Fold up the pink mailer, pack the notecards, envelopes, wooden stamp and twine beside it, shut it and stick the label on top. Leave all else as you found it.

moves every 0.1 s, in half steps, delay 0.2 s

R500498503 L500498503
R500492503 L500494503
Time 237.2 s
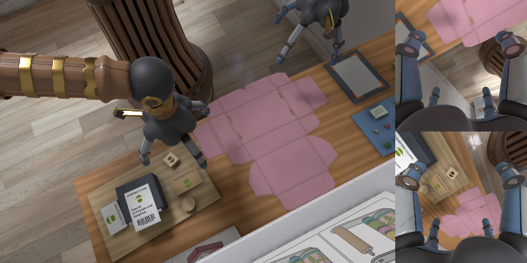C570 R476656304500600500576500565195t500390679i609500679m500609679r391500679e379547306 L575657380500600500424500435195t500610679i610500679m500390679r390500679e515621458

R500482503e506486499 L500482503e502482497
R500472503e506474499 L500474503e502470497
R499474504e507478500 L500476503e502470497
R499488504 L499490504
hold
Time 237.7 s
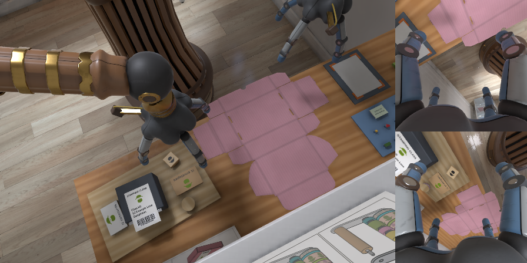C570 R476652303500600500576500565195t500390679i609500679m500609679r391500679e379543305 L575653380500600500424500435195t500610679i610500679m500390679r390500679e515618458

hold
hold
hold
R506504529486474492500t500503500i497500500m500497500r503500500 L494498508498542496500t500497500i496500500m500504500r504500500
R512510555475446484500t500509500i491500500m500491500r509500500 L488500513496582492500t500491500i491500500m500509500r509500500
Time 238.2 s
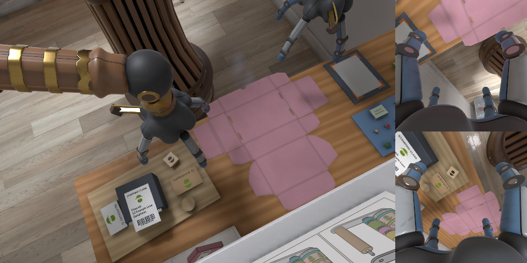C570 R476651303500600500576500565195t500390679i609500679m500609679r391500679e379542306 L575653380500600500424500435195t500610679i610500679m500390679r390500679e515617458

R512516568475436487500t500512500i488500500m500489500r512500500 L485500517495594489500t500488500i488500500m500512500r512500500
R513524567478436493500t500510500i489500500m500489500r511500500e524496495 L488500516495594489500t500490500i489500500m500511500r511500500
R516534563483438500500t500507500i489500500m500489500r511500500 L491502513497594490500t500493500i489500500m500511500r511500500
R516542559488440506500t500505500i489500500m500489500r511500500 L489504512498592489500t500495500i489500500m500511500r511500500
R514534545492454507500t500505500i489500500m500489500r511500500 L489504512501592486500t500495500i489500500m500511500r511500500
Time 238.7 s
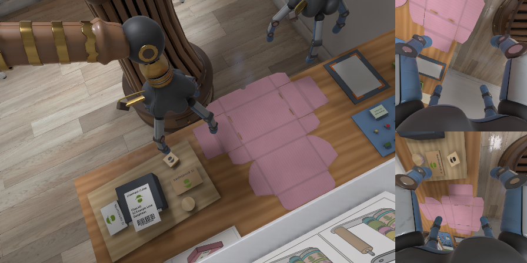C570 R480656317513598484535510593172t500404679i596500679m500596679r404500679e379542305 L572653383506600494400507505172t500596679i596500679m500404679r404500679e511619465

R505514524498478503500t500506500i489500500m500489500r511500500 L488506513502592484500t500494500i489500500m500511500r511500500
Rt500508500i489500500m500489500r511500500 L488504513502590484500t500492500i489500500m500511500r511500500
Rt500508500i489500500m500489500r511500500 L485504514503590482500t500491500i488500500m500512500r511500500
Rt500509500i489500500m500489500r511500500 L487504515503590482500t500491500i488500500m500512500r512500500
Rt500509500i489500500m500489500r511500500 L489506515507592483500t500491500i488500500m500512500r512500500
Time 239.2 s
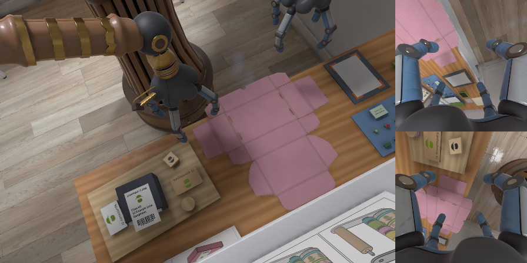C570 R482662324514598484508515598145t500414679i578500679m500579679r422500679e387541304 L570654385512598487442518580145t500586679i578500679m500422679r422500679e505622473

Rt500509500i488500500m500488500r512500500 L491510513512592484500t500491500i488500500m500512500r512500500
Rt500509500i488500500m500488500r512500500 L489510512513590485500t500491500i488500500m500512500r512500500
Rt500509500i488500500m500488500r512500500 L488510513513590485500t500491500i488500500m500512500r512500500
Rt500511500i487500500m500487500r513500500 L488510513513590485500t500489500i488500500m500512500r512500500
Rt500512500i487500500m500487500r513500500 L488510513513590485500t500488500i488500500m500512500r513500500
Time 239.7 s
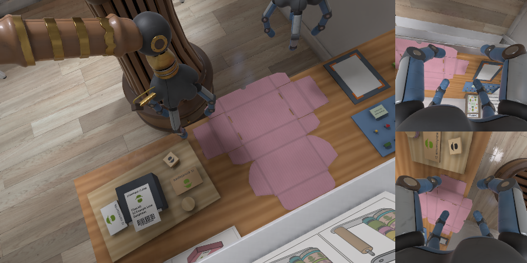C570 R482662324514598484509515598113t500428679i561500679m500561679r439500679e387542304 L566657388514598484527512596112t500571679i560500679m500440679r439500679e499624478

Rt500512500i487500500m500487500r513500500 L488510513513590485500t500488500i487500500m500513500r513500500
Rt500513500i487500500m500487500r513500500 L488512513513592485500t500487500i487500500m500513500r513500500
R500500503t500513499i487500499m500487499r513500499 L491512513512592487500t500487500i487500500m500513500r513500500
Rt500513499i487500499m500487499r513500499 L491512513512590487500t500487500i487500500m500513500r513500500
Rt500513500i488500500m500488500r512500500 L489512512511582485500t500487500i488500500m500512500r512500500
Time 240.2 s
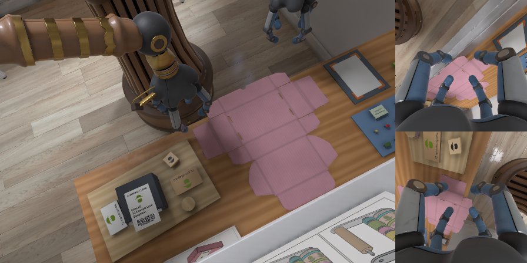C570 R482662324514598484509515598075t500448679i542500679m500542679r458500679e387542304 L563660391513598484591494540074t500552679i541500679m500459679r458500679e495624482

Rt500511500i495500500m500495500r505500500 L492506507507548490500t500487499i494500499m500506499r506500499
Rt500512500i496500500m500495500r505500500 L498500506502516497500t500487499i496500499m500504499r504500499
Rt500501500i497500499m500497499r503500499 L500500503t500496498i492500497m500508497r508500497
Rt500508496i484500493m500484493r516500493 Lt500488494i477500489m500523489r523500489
Rt500503500i499500500m500499500r501500500 Lt500497501i500500501m500500501r500500501
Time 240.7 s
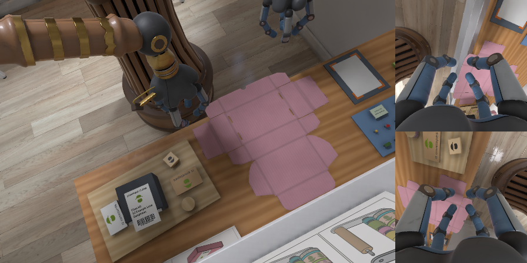C570 R482662324514598484509515598043t500467679i529500679m500529679r471500679e387542304 L562662393514598484599485493041t500531678i529500679m500471679r471500679e493624484

Lt500493498i493500496m500507496r508500496
R499496504t500501502 L499498504t500484492i482500488m500518488r518500488
R501496506t500505498i493500497m500493497r506500497 Lt500503502i507500503m500493503r493500503
Rt500514492i478500488m500478488r521500488 L501498506t500508505i515500507m500485507r484500507
Rt500500501i502500501m500502501r497500501 Lt500510506i517499508m500484508r483499508
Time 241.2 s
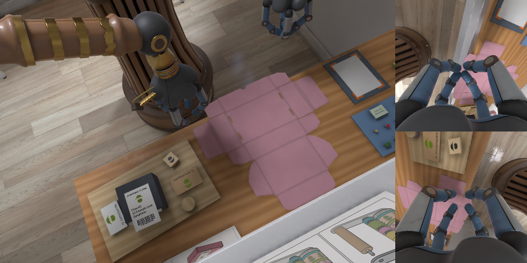C570 R482662324514598484509515598036t500471679i527500678m500527678r474500678e387542304 L562662392514598484599485493008t500517672i510501670m500489670r490501670e493624484

hold
hold
Rt500498501m500506502r495500502e494514505
Re478538513
Re467556521
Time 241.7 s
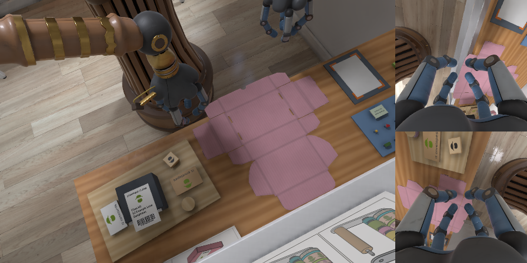C570 R482662324514598484509515598034t500472679i526500678m500526678r473500678e388542304 L562662393514598484599485493035t500528679i528500678m500473679r473500678e493624484

Re464562526
Re467560528
Re470560530
Re472564534
Re476564537
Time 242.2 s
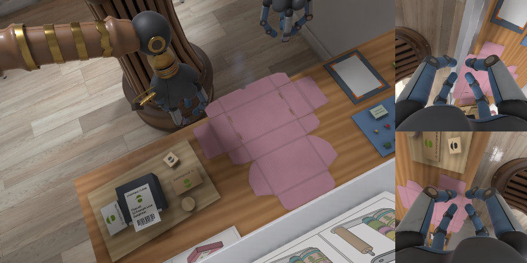C570 R482662324514598484509515599036t500472679i527500679m500528679r473500679e379555310 L562662393513598484599485493035t500528679i528500678m500473679r472500679e493624484

Re479562539
Re482560541
Re485560544
Re487560545
Re490558547
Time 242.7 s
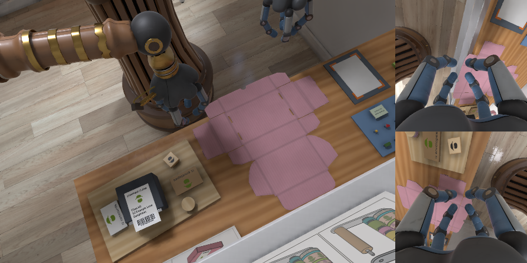C570 R482662324514598484509515599036t500472679i527500679m500528679r473500679e372572320 L562662393513598484599485493035t500528679i528500678m500473679r472500679e493624484

Re495556548
Re498556550
Re499554552
Re504552552
Re506550554
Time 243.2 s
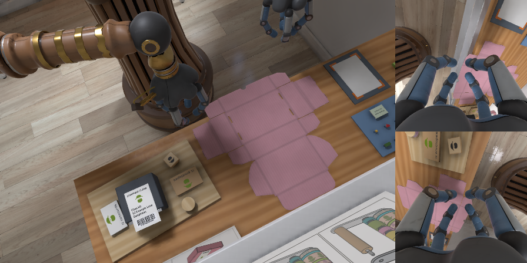C570 R482662324514598484509514599036t500472679i527500679m500528679r473500679e368587334 L562662393513598484599485493035t500528679i528500678m500473679r472500679e493624484

Re509550556
Re512546555
Re514544555
Re518542557
Re519542559
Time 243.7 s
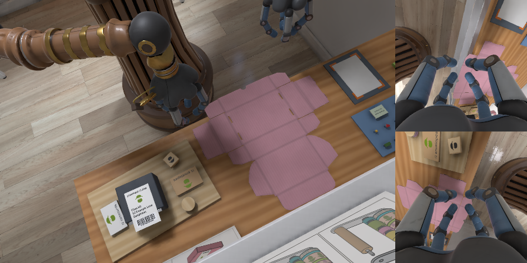C570 R482662324514598484509515599036t500472679i527500679m500528679r473500679e369601349 L562662393513598484599485493035t500528679i528500678m500473679r472500679e493624484

Re522538558
Re525536558 L499498502
Re528534557
Re530532557
Re532528558
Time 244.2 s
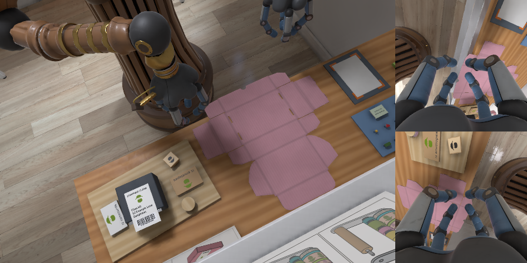C570 R482662324514598484509515599036t500472679i527500679m500528679r473500679e374611365 L562662393513598484599485493035t500528679i528500678m500473679r472500679e493624484

Re533526556
Re536524556
Re539522555
Re540518554
Re540516554
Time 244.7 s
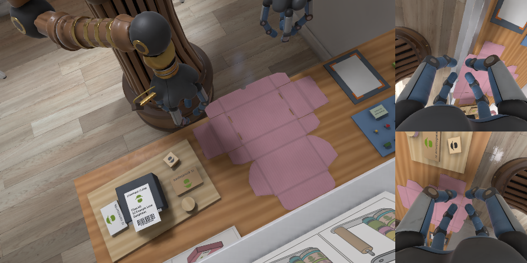C570 R482662324514598484509515599036t500472679i527500679m500528679r473500679e382619381 L562662393513598484599485493035t500528679i528500678m500473679r472500679e493624484

Re536512546
hold
hold
hold
hold
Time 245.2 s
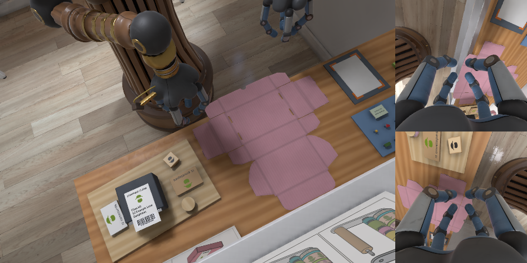C570 R482662324514598484509515598036t500472679i527500679m500528679r473500679e390623392 L562662393513598484599485493035t500528679i528500678m500473679r472500679e493624484

hold
R499496502
R502496501
R503496500
R503494500498500499500
R503494500
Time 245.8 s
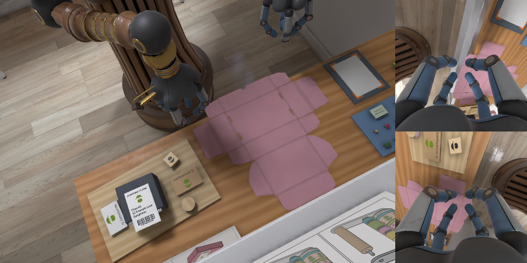C570 R482661324514598484509515598036t500472679i527500679m500528679r473500679e391623393 L562662393513598484599485493035t500528679i528500678m500473679r472500679e493624484

R504492498
R504492498498500499500
R505492496
R506490495497500498500
R508490499
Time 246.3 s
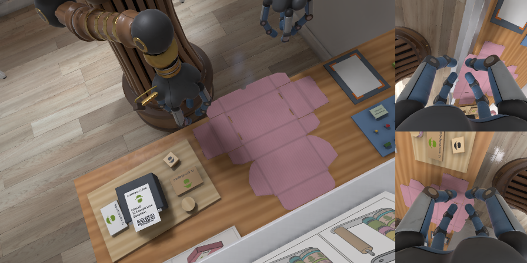C570 R484660323514598483509516598036t500472679i527500679m500528679r473500679e393623393 L562662393513598484599485493035t500528679i528500678m500473679r472500679e493624484

R507490498500500497500e508500496
R508490496500500497500e513500499
R510490497e512500501
R510490497497500498500e510500500
R508488499e508500499
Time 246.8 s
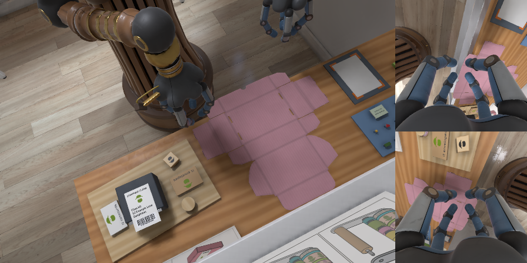C570 R486657321516597482509516598036t500472679i527500679m500528679r473500679e396623393 L562662393513598484599485493035t500528679i528500678m500473679r472500679e493624484

R508488499498500496500e510500500
R508490499e512500501
R508492499e513500499
R509492501500500497500e513500499
R507492500e510500503
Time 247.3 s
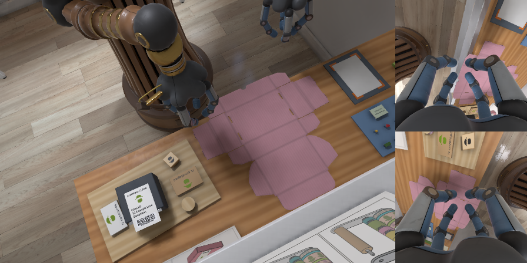C570 R489655320518596481509518598036t500472679i527500679m500528679r473500679e399623393 L562662393513598484599485493035t500528679i528500678m500473679r472500679e493624484

R504492501e510500503
R506494502498500499500e510500503
R505496504e509500504
R505496504500500497500e509500504
R502498504e508500506
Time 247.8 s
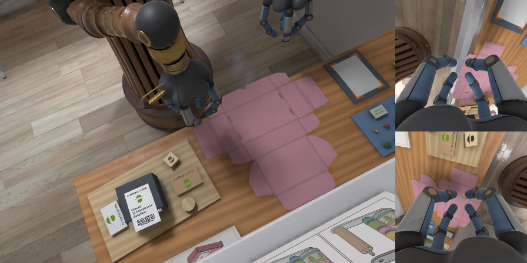C570 R492653320519596481510518598036t500472679i527500679m500528679r473500679e402623395 L562662393513598484599485493035t500528679i528500678m500473679r472500679e493624484

R501498506e508500506
R501500506500500500500e509500504
R498502506e508500503
R496502505e505500506
R496502505502500501500e505500506
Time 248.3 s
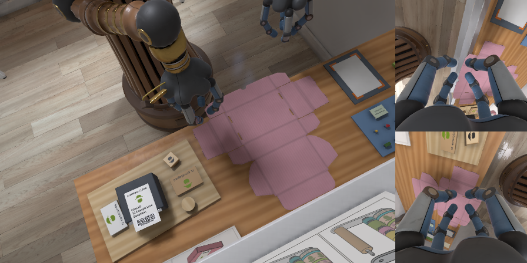C570 R493653321520596481510517598036t500472679i527500679m500528679r473500679e404623397 L562662393513598484599485493035t500528679i528500678m500473679r472500679e493624484

R497504508e505500506
R494506508e502502507
R492506507e501502508
R491506506502500501500e502500507
R491506506
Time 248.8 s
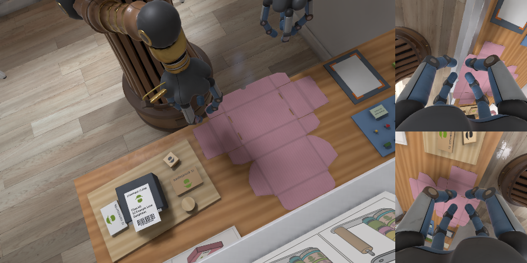C570 R492654322520596482510516598036t500472679i527500679m500528679r473500679e406624400 L562662393513598484599485493035t500528679i528500678m500473679r472500679e493624484

R491508506
R489508505500500503500
R488506506
R486506505500500503500
R488508503
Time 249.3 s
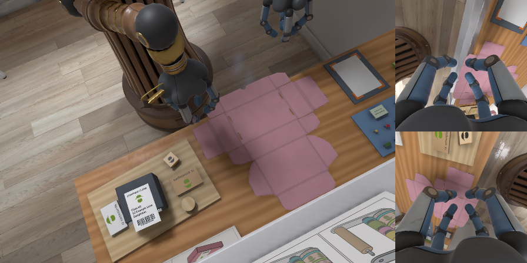C570 R490657323519597483509515598036t500472679i527500679m500528679r473500679e405624403 L562662393513598484599485493035t500528679i528500678m500473679r472500679e493624484

R489506505500500503500
R489506505
R488506503
R488506503500502503500
R490506503
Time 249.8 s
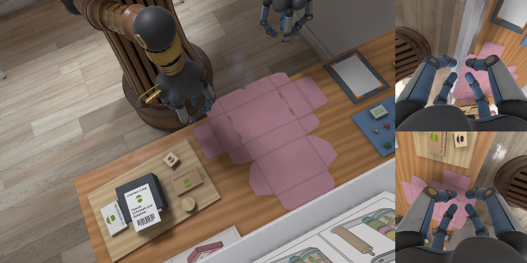C570 R487659324517597484509515598036t500472679i527500679m500528679r473500679e404624405 L562662393513598484599485493035t500528679i528500678m500473679r472500679e493624484

R490504503
R489504502
R492502501500500503500
R493502502
R494502501
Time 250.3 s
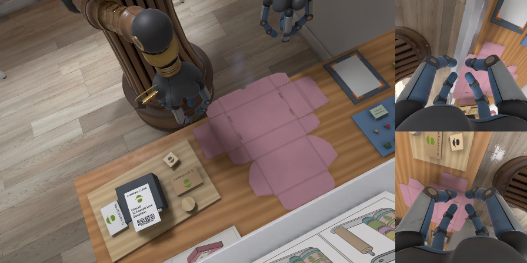C570 R484661325515598484509515598036t500472679i527500679m500528679r473500679e404624407 L562662393513598484599485493035t500528679i528500678m500473679r472500679e493624484

R494502501
R494500501
R496500502
hold
hold
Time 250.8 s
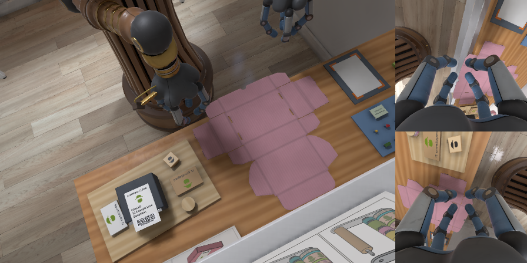C570 R483662325514598484509515598036t500472679i527500679m500528679r473500679e403624407 L562662393513598484599485493035t500528679i528500678m500473679r472500679e493624484

hold
hold
R497498500
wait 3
E491498
E478494
E471492
